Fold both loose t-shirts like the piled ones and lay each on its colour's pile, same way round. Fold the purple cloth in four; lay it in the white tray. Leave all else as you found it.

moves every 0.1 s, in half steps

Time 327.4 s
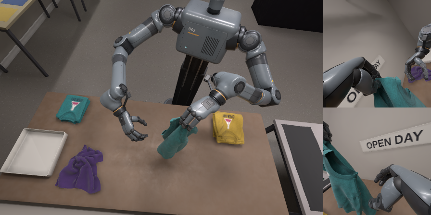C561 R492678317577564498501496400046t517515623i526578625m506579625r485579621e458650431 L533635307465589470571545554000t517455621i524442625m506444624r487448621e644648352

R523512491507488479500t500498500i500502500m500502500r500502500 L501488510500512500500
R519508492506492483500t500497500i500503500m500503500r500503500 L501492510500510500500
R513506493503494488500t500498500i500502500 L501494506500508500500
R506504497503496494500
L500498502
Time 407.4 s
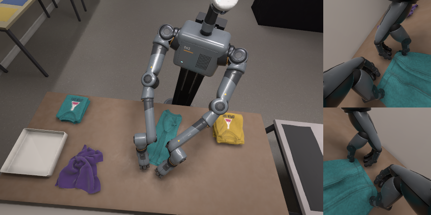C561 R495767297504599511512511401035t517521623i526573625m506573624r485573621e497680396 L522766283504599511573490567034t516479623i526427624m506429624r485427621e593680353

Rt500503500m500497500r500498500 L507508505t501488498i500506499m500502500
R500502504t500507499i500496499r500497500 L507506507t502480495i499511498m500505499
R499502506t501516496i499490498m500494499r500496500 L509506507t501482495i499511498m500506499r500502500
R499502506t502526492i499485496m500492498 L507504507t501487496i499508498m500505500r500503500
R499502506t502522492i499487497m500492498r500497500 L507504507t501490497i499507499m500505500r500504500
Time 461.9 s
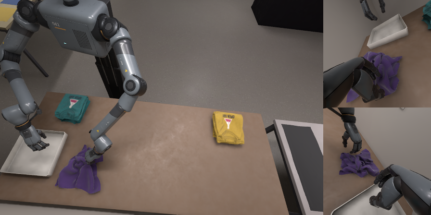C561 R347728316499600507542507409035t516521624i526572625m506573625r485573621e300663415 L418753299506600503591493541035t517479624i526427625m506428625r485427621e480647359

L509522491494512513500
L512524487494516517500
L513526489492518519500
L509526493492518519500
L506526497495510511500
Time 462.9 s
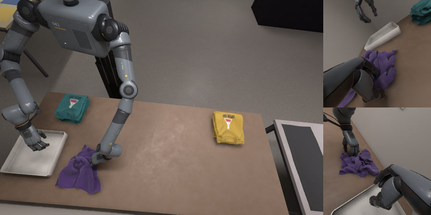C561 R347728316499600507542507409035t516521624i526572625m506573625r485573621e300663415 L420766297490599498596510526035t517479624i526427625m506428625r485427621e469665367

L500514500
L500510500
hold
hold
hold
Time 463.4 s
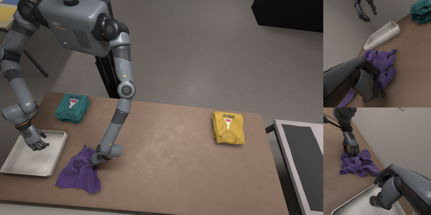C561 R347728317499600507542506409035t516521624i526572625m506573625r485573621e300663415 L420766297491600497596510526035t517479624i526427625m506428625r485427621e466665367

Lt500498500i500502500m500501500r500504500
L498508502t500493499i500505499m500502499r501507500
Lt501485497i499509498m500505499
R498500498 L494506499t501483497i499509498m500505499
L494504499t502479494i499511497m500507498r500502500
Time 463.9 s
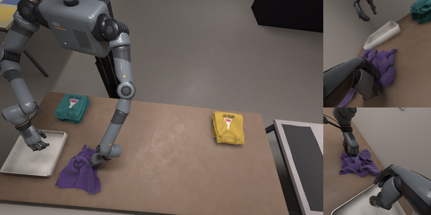C561 R347728316499600507542507409035t516521624i526572625m506573625r485573621e299663415 L419767296491600498596510526014t518465621i525437623m506433624r486434621e466666367

L494500499t502481494i499511497m500508498r500503500
Li499509498r500504500
R502500502 L498498500t500493498m500505500r500505500
R502500500 L498500500t500496499r500505500
L496500500t500499500r500504500
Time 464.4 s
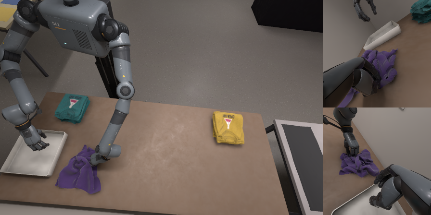C561 R347728317499600507542507409035t516521624i526572625m506573625r485573621e299663415 L418767296490599497596510526000t518453618i524444622m506441622r486441621e465666366

L496500498t500501501i500504500m500502500r500504500
L496500498t500502501i500503500
L496500500r500502500
Lt501497500i500505499m500502500r500502500
L498500500t501494498i500506498m500502500
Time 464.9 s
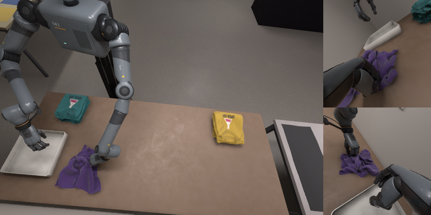C561 R347728317499600507542507409035t516521624i526572625m506573625r485573621e300663415 L417767296490599497596510526000t517455619i524445623m506443623r487444621e464666366

L496502500t502490496i499508497m500504499
Lt502488495i499510496m500504499r500502500
L498500500
Lt503488495i499511496m500503499
Lt503487494i499512495m500504499r500501500
Lt503486494i499513495
Lm500504499r500501500
Li499513495r500502500
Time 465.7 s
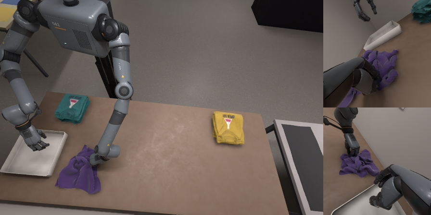C561 R347728317499600507542507409035t516521624i526572625m506573625r485573621e300663415 L417767296490599497596510526000t516452619i524445624m506447623r487448621e463666366

Lt504486493i499514494m500505498
Lt504485493
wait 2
L500490498r500501500
L502476500m500505498
L506462501i499515494e559476497
L510452503e563466495
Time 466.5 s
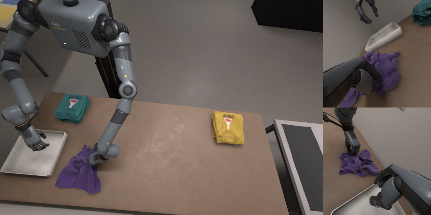C561 R347728316499600507542507409035t516521624i526572625m506573625r485573621e299663415 L417763296491600497596510526000t516451619i524445624m506447623r487450621e470663366

L510446503500496500500e563462495
L509448505500494500500t504484492e559458499
L511448507500492500500r500501500e555456498
L513448508502490500500r500499500e548454500
L513450508502488502500e544452499
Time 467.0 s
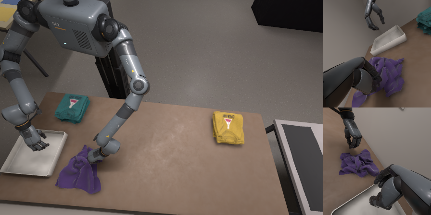C561 R347728316499600507542507409035t516521624i526572625m506573625r485573621e299663415 L420749297491600497594510533000t516451619i524445624m506447623r487450621e486652365

L513452508500488502500t503490496i499512495m500504498
L513462508500492500500t501498499i499507498m500501500
L509472505500494500500t500506502i500502500m500499501
L504486502t500507502i500501500m500498501
hold
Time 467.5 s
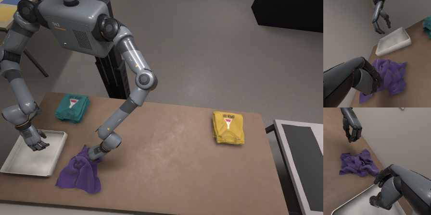C561 R348728317499600507542507409035t516521624i526572625m506573625r485573621e299663415 L423740298490599495591511540000t516456621i524445625m506446624r487449621e493642365

L500500500
Lt501497499i500503499m500501500
Lt501491497i500506498m500503499
L498506502500504498500t501495498i500503498m500502499r500498500
L496512504500508498500t500504501i500497500m500497500r500495500
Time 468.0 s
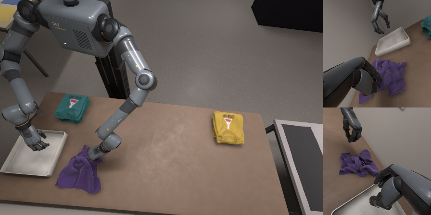C561 R347728317499600507542507409035t516521624i526572625m506573625r485573621e299663415 L423741298491600496592510538000t516457621i524446624m506447624r487448621e493643365

L494520501500512498500t500510502i501493501m500494501r499493500
L492526501500516496500r499494500
L492528501500518496500t500509501i501493500m500494500r499493500
L492528501500520496500t500504501i500497500m500497500r500496500
L494528503500518496500t500505501i500495500m500494500r499494500
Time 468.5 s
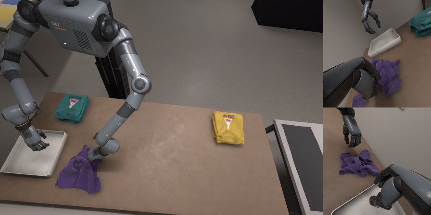C561 R347728316499600507542507409035t516521624i526572625m506573625r485573621e299663415 L421748299494600498597507523014t516469623i525438625m506439625r486438621e487650365

L494530503500518496500t500502500i500498500m500497500r500497500
L496530502500518496500t500505500i500495500m500494500r499494500
L496528500500518496500t500502500i500499500m500499500r500499500
L496528500500518496500t500506500i501494500m500494500r499494500
L494526499500516496500
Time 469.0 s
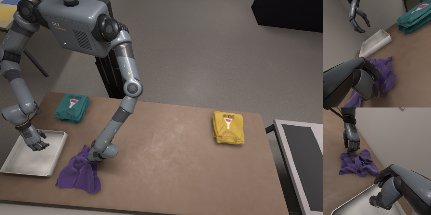C561 R347728316499600507542507409035t516521624i526572625m506573625r485573621e299663415 L420756299497600500600503506026t516474624i525432625m506432625r485431621e476657364

L496526502500510496500
L498526500500504498500
L498528500
L498528502
L498528500
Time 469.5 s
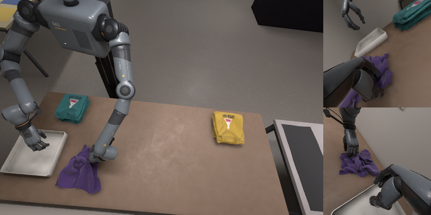C561 R347728316499600507542507409035t516521624i526572625m506573625r485573621e299663415 L419763299498600500600502503031t516477623i526429625m506429625r485429621e466662363

L500526500
L498522500
L500516500
L500508502e472498497
Le488496497
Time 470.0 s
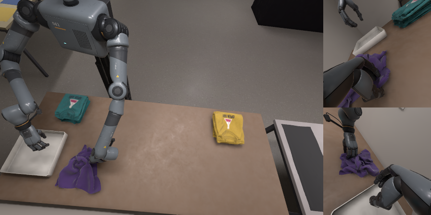C561 R347728317499600507542507409035t516521624i526572625m506573625r485573621e299663415 L419767299498600500600502503031t516477623i526429625m506430624r485429621e456663363

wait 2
Lt501499500r500502500
Li500502500m500501500
Lt500497500i500503500m500502500r500503500
L502504500t500496500i500502500m500501500r500505500
Lt501490498i500505499m500502500
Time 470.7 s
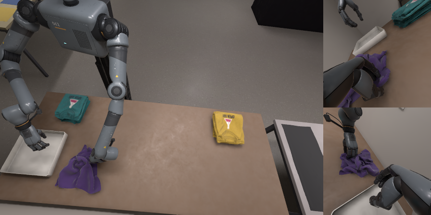C561 R347728317499600507542507409035t516521624i526572625m506573625r485573621e300663415 L419767299498600500600502503026t517473623i526431625m506431624r486433621e455663363

Lt501483496i499509498m500504499r500504500
Lt501486496m500504499
Lt501488496i499508498m500504499r500502500
Lt501495499i500504499m500503500r500503500
Lt500496499i500504499m500504500
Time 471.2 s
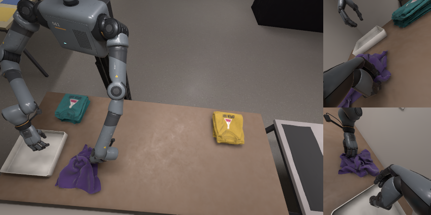C561 R347728317499600507542507409035t516521624i526572625m506573625r485573621e300663415 L419767299498600500600502503003t518458620i525440623m506436623r486438621e455663363

Li500504499r500503500
Lt500493498i500506499m500504500
L504504500r500502500
Lt501488495i499510497m500505499r500502500
Lm500505499r500503500
L504504500t501491496i499509497m500504499
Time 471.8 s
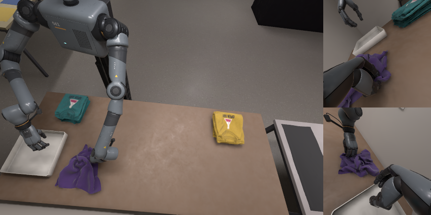C561 R347728317499600507542507409035t516521624i526572625m506573625r485573621e300663415 L419767299498600500600502503000t518457620i525441623m506440623r486442621e454663363

Lt502486494i499511496m500505498
hold
Lt502484493i499513496m500505498r500501500
Lt502484493m500506498
Lt502483492i499514495
Lm500506498r500501500
Li499514495
Lt502482492
Lm500506498
Lr500501500
Li499515494m500507497
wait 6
L504500500
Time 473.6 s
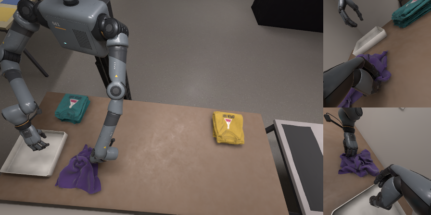C561 R347728317499600507542507409035t516521624i526572625m506573625r485573621e300663415 L419766299498600500600502503000t518456620i525441624m506441624r487445621e454663363

L504496500
L502488500
L500480500t503482492
L500472502
L500470502r500501500
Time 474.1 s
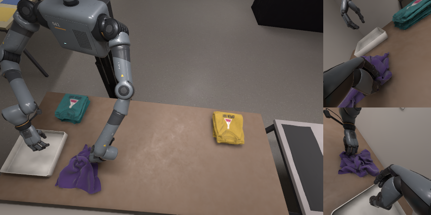C561 R347728316499600507542507409035t516521624i526572625m506573625r485573621e300663415 L419762299499600500600501503000t517455621i525441624m506442623r487445621e465661363

L500468502500496502500i499515494
L500464502500492502500t503482491
L502460502500488504500
L503456506500486504500
L503454508500484504500e554460500
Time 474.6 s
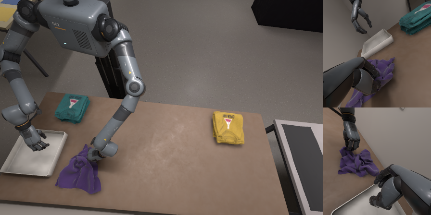C561 R347728316499600507542507409035t516521624i526572625m506573625r485573621e300663415 L419752300496600499599504513000t517455620i525441624m506442623r487446621e480655364

L503452508502484504500
L503450508502484504500
L503448510500484504500
L503448510499486506500
L503446510499486508500
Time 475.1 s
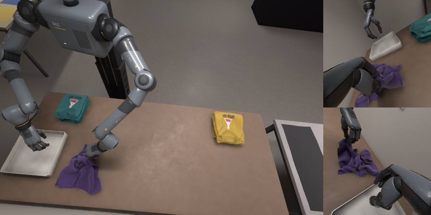C561 R347728316499600507542507409035t516521624i526572625m506573625r485573621e299663415 L420738303492600498596509527000t517455620i525441624m506442623r487446621e492643365

L505446513497486508500e535450508
L504444515497486508500
L504442515499484508500
L506444515499486506500
L504454515497488506500
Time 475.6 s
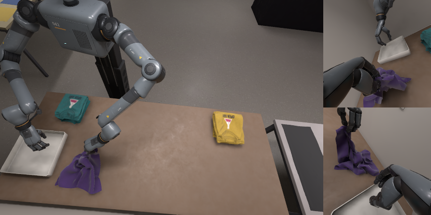C561 R347728316499600507542507409035t516521624i526572625m506573625r485573621e300663415 L422723306486599493590516540000t517455620i525441624m506442623r487446621e501629367

L503466510500492504500
L501482506500496502500
L500494502
hold
hold
hold
